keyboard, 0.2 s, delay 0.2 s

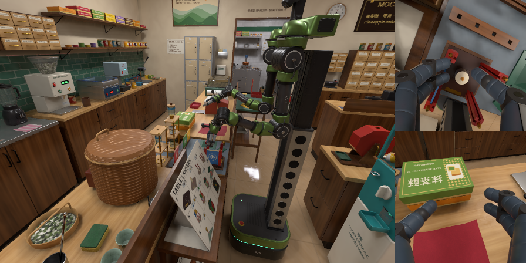R 90 472 1619, -74 53 42, 41 -14 90, 65, tips 0 -42 145, 12 41 146, -12 41 146. L 79 556 1018, -27 96 1, -11 -4 99, 29, tips 0 24 145, 12 -22 147, -12 -22 146. Base. Camera 1611, 1 42 91, 100 -1 0

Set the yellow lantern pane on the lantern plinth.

L> a23 f16 w35 i10 q9 j6
